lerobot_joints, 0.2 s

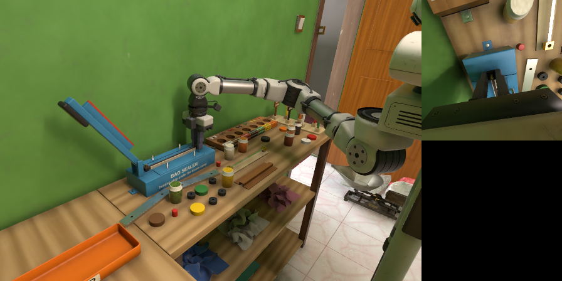R joints 32 100 -85 91 100 -95 -31, 769 131 72, 1 -1 -100, -100 -2 -1, 17. Torso joints 512. Base. Camera 149 743 495, 61 -67 -42, -73 -68 4
{"j1.pos": 32.3, "j2.pos": 100.2, "j3.pos": -84.9, "j4.pos": 91.4, "j5.pos": 99.6, "j6.pos": -95.0, "j7.pos": -31.0, "grip.pos": 16, "t1.pos": 512.2, "forward.pos": 0.0, "left.pos": 0.0, "turn_left.pos": 0.0}

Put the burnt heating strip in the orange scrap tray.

{"j1.pos": 32.2, "j2.pos": 101.1, "j3.pos": -83.6, "j4.pos": 90.8, "j5.pos": 100.6, "j6.pos": -96.3, "j7.pos": -31.1, "grip.pos": 8, "t1.pos": 512.3, "forward.pos": 0.0, "left.pos": 0.0, "turn_left.pos": 0.0}
